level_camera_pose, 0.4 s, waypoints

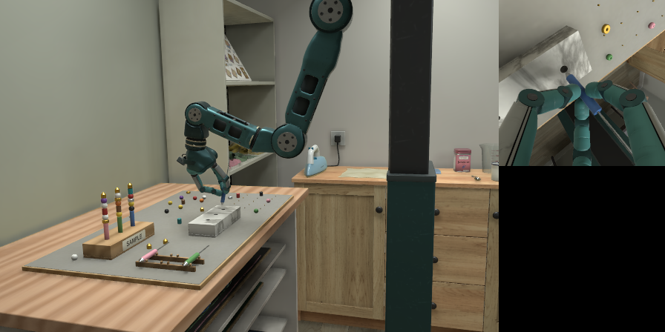R -91 295 1404, 47 83 29, 81 -54 21, 9, tips 0 -11 151, 12 7 152, -12 7 152. Base. Camera 405, 0 16 99, 100 3 0
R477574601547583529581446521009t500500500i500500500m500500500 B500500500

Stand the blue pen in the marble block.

R477575601547583529581446522000t500499501i491498496m509498496
